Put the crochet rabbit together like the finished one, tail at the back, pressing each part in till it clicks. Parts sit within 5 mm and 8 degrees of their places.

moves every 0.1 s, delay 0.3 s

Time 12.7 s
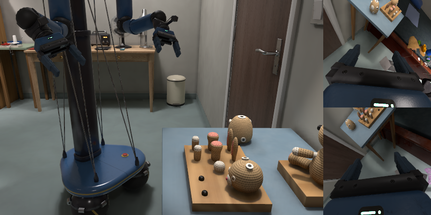C520 R426548466567566465440521423094e386521566 L510547551521563425415474454094e447521656

hold
B501499500
B504495500
B508490500
B512485501
B516481501
B520477501
B523472501
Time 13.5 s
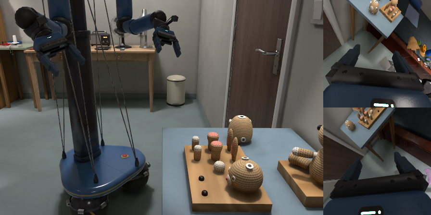C520 R426547462567566465440521423094e386521561 L510547547522562425415474454094e447521651

B526468501
B529465501
B532463501
B534460502
B537457502
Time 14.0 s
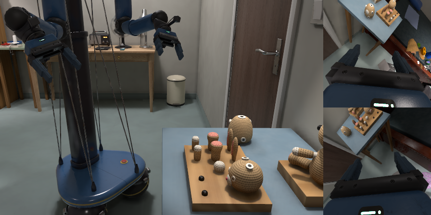C520 R429547441567566466440521423094e388521540 L512547526522562425415474454094e448521630

B538454502
B540452502
B541451502
B541451501
B541451501
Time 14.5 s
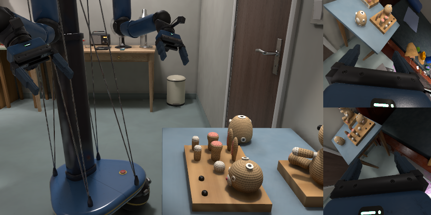C520 R432548409567566466441521422094e390521508 L515547494522562425416474453094e451521599

B541451502
B541451502
B540452502
B539454502
B537456502
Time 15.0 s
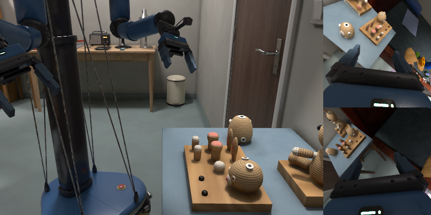C520 R436548373568566467441521422094e394521472 L518547459523563425416474452094e453521564

B535459502
B532461501
B530464501
B527468501
B524472501
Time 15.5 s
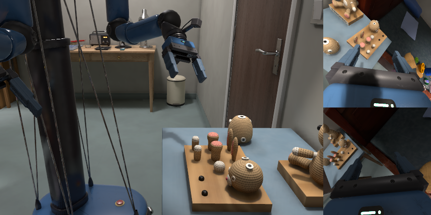C520 R440548342568566467442521422094e397521441 L521548428523563426416474452094e456521533

B520475501
B517479501
B513484501
B510489500
B506494500
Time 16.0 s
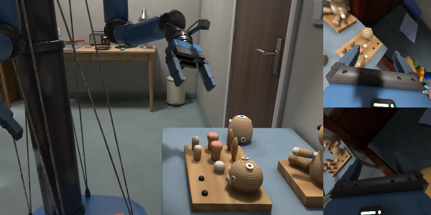C520 R442548322568566468442521421094e399521421 L523548409524563426416474452094e458521513

hold
hold
hold
hold
hold
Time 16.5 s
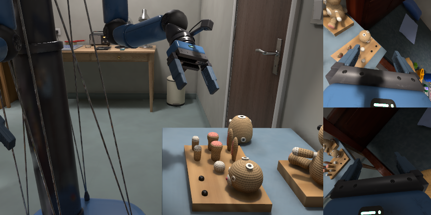C520 R443548318568566467442521421094e400521417 L524548405524563426416474452094e458521509

hold
hold
hold
hold
R507500509500498500460 L509502504502503499460
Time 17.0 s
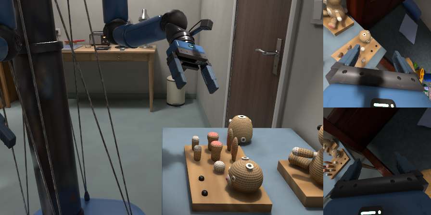C520 R443548318568566467442521421094e399521417 L524547405524563426416474452094e458521509

R517502519500496501460 L520504506505507497460
R528503530499492502460 L530507508510515493460
R536504538499488503500 L536510510514523490500
R540505543499485503460 L539510511513528490460
R540505545499484503467 L537508511509528491460
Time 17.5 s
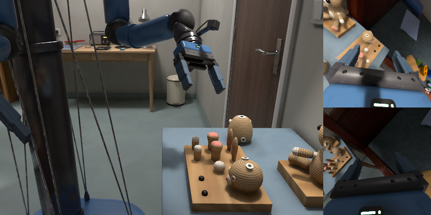C520 R450548326569567472447520417080e399521421 L532549407518567428410483461090e463521504

R540504545498483503500 L530506509505521494465
R539504545498482503500 L521504506503512496500
R539504545498482503500 L511502503501505498500
R538504545497482502500 L503500501
R539504545497482502500 L500500500500500500500
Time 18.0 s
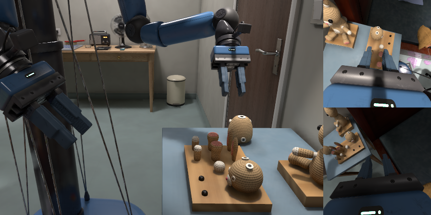C520 R472551351570571491473514405033e395520427 L550554412500576435400499500026e482517493

R539504545497482502500
R540505544497482502500
R540505544497482502500
R540504544497482501500
R539504544497483501500
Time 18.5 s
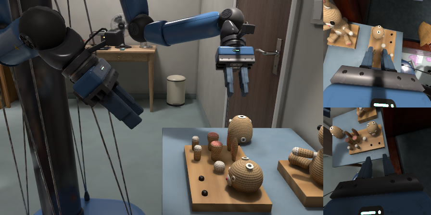C520 R494554375566575509506507400033e395521421 L551554413499576435400500501026e483517492

R538504543496484501500
R537503541497485500500
R529502533498490500500
R520501522499495500500
R511501511500497500500
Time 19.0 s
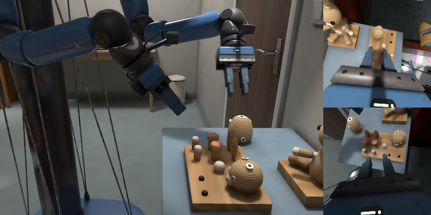C520 R515557399559577524536501407033e406521415 L551554412499576435400500501026e483517492

hold
R500499500
hold
hold
hold
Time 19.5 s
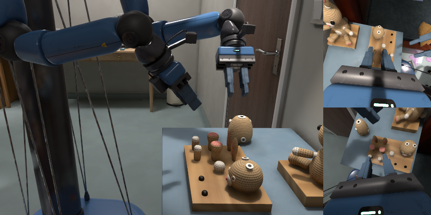C520 R521557405557578526541500409033e411520414 L551554413499576435400500501026e483517492

R500502500 L501502501
R500507500e499507500 L500507501e500507500
R500514500e500516500 L500514500e500515500
R500521500e499521500 L500520500e500520500
R500525500e499521500 L500524500e500521500
R500525500e499521500 L500524500e500521500
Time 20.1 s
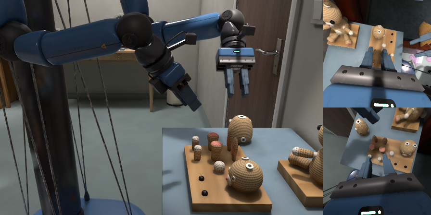C520 R521560405557578526541500409033e411523414 L551556413499576435400500501026e483520492

R500522500e499521500 L500522500e500520500
R500519500e499520500 L500520500e500520500
R500519500e499520500 L499520500e500520500
R500519500e499520500 L499519500e500520500
R500519500e499520500 L500519500e500520500
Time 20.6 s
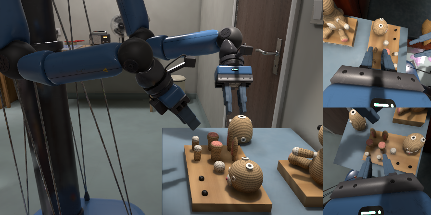C520 R521573405557578526541500409033e411535414 L551569413499576435400500501026e483532492

R500518500e499520500 L500519500e501520500
R500515500e500520500 L500515500e501520500
R500509500e500515500 L500508500e501515499
hold
hold
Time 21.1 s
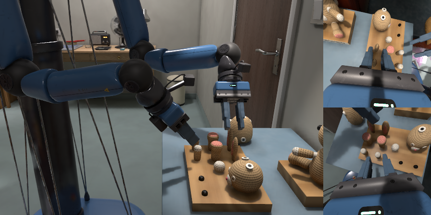C520 R521583405557578526541500409033e411546414 L551580413499576435400500501026e483543492

hold
R499500500
hold
L500504497
L499510492501500500500
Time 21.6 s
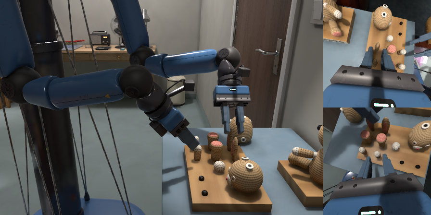C520 R521585405557578526541500409033e411548414 L551581413499576435400500501026e483544492

L499514488
L500515487
L500514489
L499510492
L499505496
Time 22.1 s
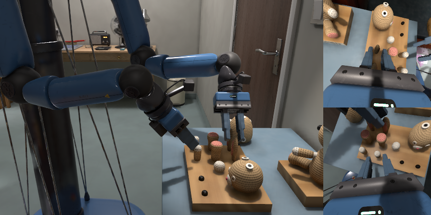C520 R521585405557578526541500409033e411548414 L551587408499577436400500501026e485544490

L500501499
hold
L500500500500500499474
hold
L500500500
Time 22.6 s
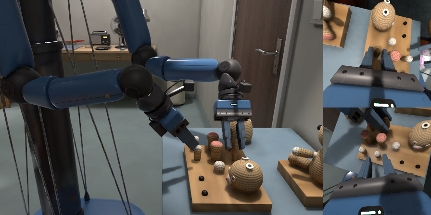C520 R521585405557578526541500409033e411548414 L550590406499577436400500501026e485543489

hold
hold
hold
hold
hold
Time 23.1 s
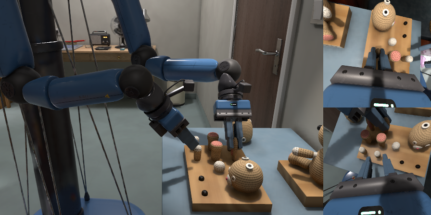C520 R521585405557578526541500409033e411548414 L550590406500577436400501501012e485543489

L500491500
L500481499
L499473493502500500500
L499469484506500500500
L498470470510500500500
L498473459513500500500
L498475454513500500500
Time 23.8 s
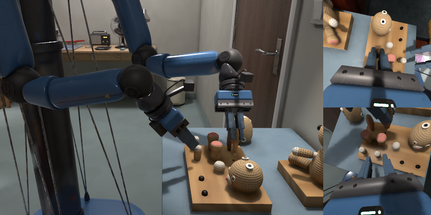C520 R521585406557578526541500409033e411548414 L550579402500579439400501501012e487542486

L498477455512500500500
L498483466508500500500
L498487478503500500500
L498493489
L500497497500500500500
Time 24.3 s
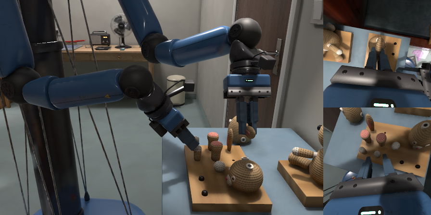C520 R521585405557578526541500409033e411548414 L549566380500591458400500501005e498529464

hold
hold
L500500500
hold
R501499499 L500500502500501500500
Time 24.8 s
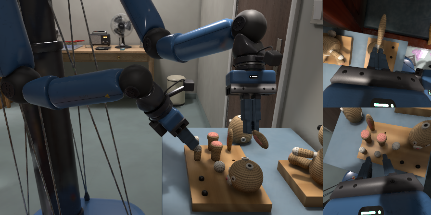C520 R521585405557578526541500409033e411548414 L549564377500591458400500501004e498527461

R505494494498497498500 L501504509499503499500
R510488488495492496500 L502509517497507497500
R515483484491484493500 L503514526493516493500
R518480481487477489500 L505517533490524489500
R518480480484475487500 L506519536488525487500
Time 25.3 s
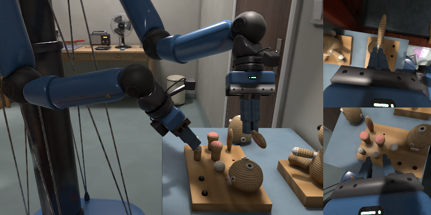C520 R523582402558577527546496411033e414547413 L549566381499590457400502507004e498529465

R517480481484475486500 L505518534488523486500
R517480481484475485500 L503514528492516488500
R517480480484477486500 L503510521496509493500
R515483482488483490500 L502506511498504497500
R512487486493490494500
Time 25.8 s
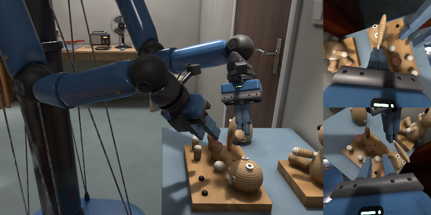C520 R533571392562571534574459447033e425544406 L552576399498580440414529542004e491540482

R507492492496496497500
hold
hold
hold
hold
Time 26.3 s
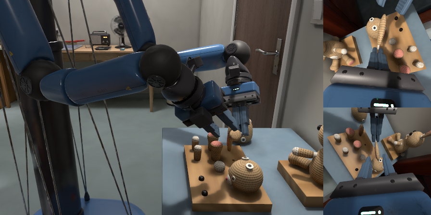C520 R538565386564568535577445467033e431541401 L553577401498579439416532545004e490541484

hold
R506505503502500502500
R511510507503501504500
R513512508
R512513507501501501500
R509510505
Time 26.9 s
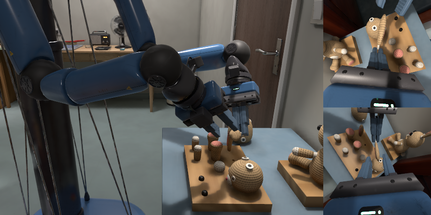C520 R540567387563569537578448465033e433540401 L553577401498579439416532545004e490541484

R505506504
R502503502
hold
hold
R500499500500500500467
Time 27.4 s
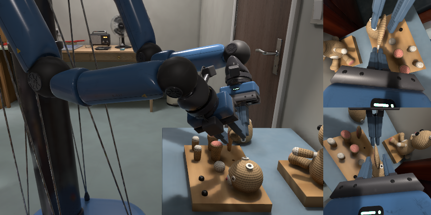C520 R545572390562570537578450464033e436539401 L553577401498579439416532545004e490541484

hold
hold
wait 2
R499500500
hold
hold
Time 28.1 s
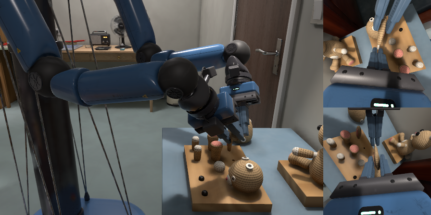C520 R545572390562570537578450464013e436539401 L553577401498579439416532545004e490541484

L500500500500500500522
hold
hold
hold
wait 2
L502499506
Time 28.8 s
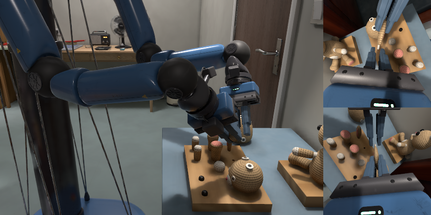C520 R545573390562570537578450464012e436539401 L553577401498579439417532545026e490541484

L507498515
R501498497497499502500 L507493524501495504500
R504496490492498506500 L502484530503485511500
R505495484485496512500 L496489533505477516500
R504495481478495519500 L492506533507473518500
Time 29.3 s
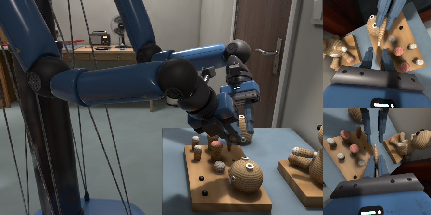C520 R544573389561570537579450464012e436539401 L554577406498580439416531544026e490541487

R503495479473495522500 L491518529506476515500
R502493478471495523500 L492520523503484510500
R502492477471496523500 L495515515502491505500
R503491476470497522500 L498506506501497502500
R503490477474498519500 L499501501
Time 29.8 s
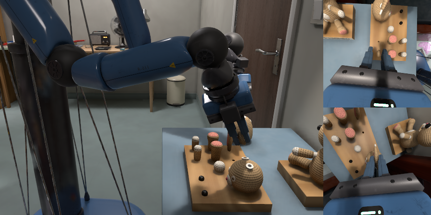C520 R547570380534593510594467487012e454528400 L552578422499584446400503506026e483545493

R504490481481499513500 L500500500500500500500
R503492487488500507500
R501496493494500503500
hold
hold
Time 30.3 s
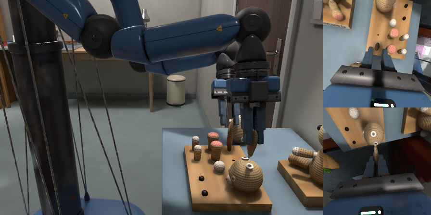C520 R549565368502594467600498499012e469514403 L551581425499585447400500501026e482545494

hold
R501505502
R501509503
R501509503500500501500
R500507502
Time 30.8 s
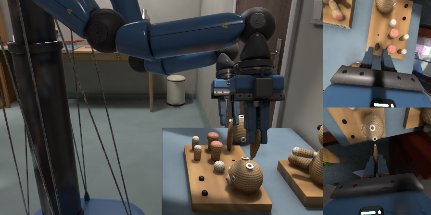C520 R549565367501593464600499499012e470513404 L551581425499585447400500501026e482545494

R500503501
hold
hold
hold
R500501501
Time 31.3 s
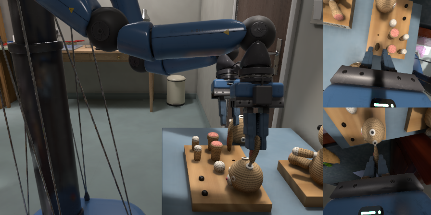C520 R549569368500593464600500499012e471512404 L551581425499585447400500501026e482545494

R500502502
R500503502
R499505501
R499505501
R499505501
R500505501
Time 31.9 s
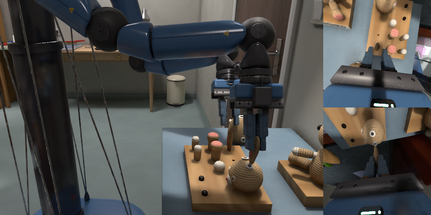C520 R549570369500593464600500499012e471513404 L551581425499585447400500501026e482545494

R500505501
R500504501
R499507501
R499509501
R499511501
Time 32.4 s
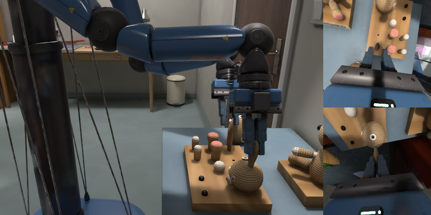C520 R549572369500593464600500499012e471512404 L551581425499585447400500501026e482545494

R500514501
R499516501
R501501500501500500500
R500501500
hold
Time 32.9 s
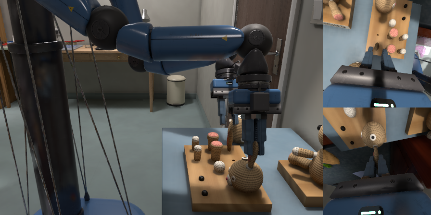C520 R549573369500593463600499499012e471512405 L550581425500585447400500501026e482545494

hold
hold
hold
R499501500500500500512
hold
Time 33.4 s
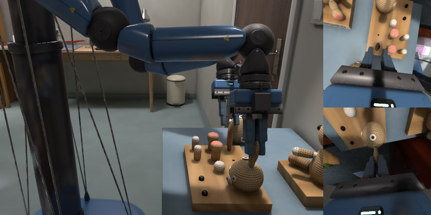C520 R549573369500593464600500499012e471513405 L551581425499585447400500501026e482545494

hold
hold
hold
hold
R500497501 L500501499
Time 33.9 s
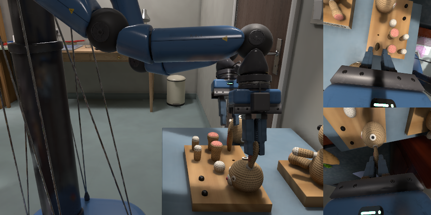C520 R549573370500593464600499499018e470513405 L551581425499585447400500501026e482545494

R500489504 L499508495
R499480509501501499509 L499514491500499500500
R496474515504504496500 L499515490
R493476520507508492500 L499514490
R487491523512515487500 L499511492
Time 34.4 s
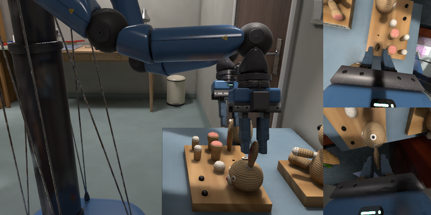C520 R549570371500593464600499499031e470514405 L551584424499585447400500501026e482545494

R483506524518520483500 L500507496500500500473
R481514523520522482500 L500504498
R481517522521523482500
R481519522522523484500
R480520522523523486500
